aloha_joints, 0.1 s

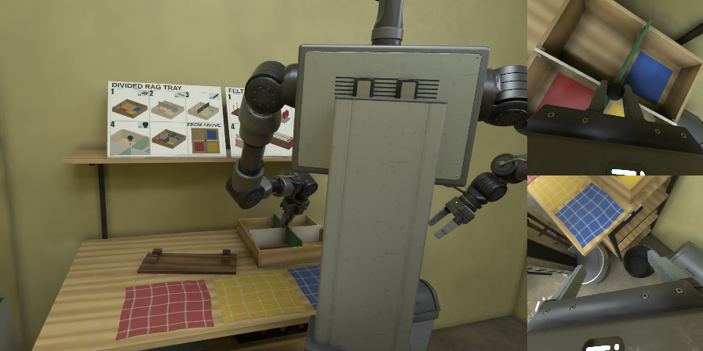R joints 53 60 -82 105 -45 9 38, 425 -257 208, 2 65 -76, 100 -3 0, 110. L joints 26 19 -39 81 -11 -86 92, 584 274 115, 34 37 -87, 74 -67 1, 27. Torso joints 932. Base. Camera -790 65 614, 95 22 -22, 23 -97 4
[0.456, 0.330, -0.688, 1.421, -0.187, -1.509, 1.614, 0.25, 0.933, 1.053, -1.426, 1.838, -0.788, 0.150, 0.665, 1.00, 0.932, 0.000, 0.000, 0.000]

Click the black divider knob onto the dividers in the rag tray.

[0.461, 0.330, -0.701, 1.409, -0.183, -1.503, 1.618, 0.00, 0.932, 1.053, -1.426, 1.838, -0.787, 0.150, 0.665, 1.00, 0.932, 0.000, 0.000, 0.000]
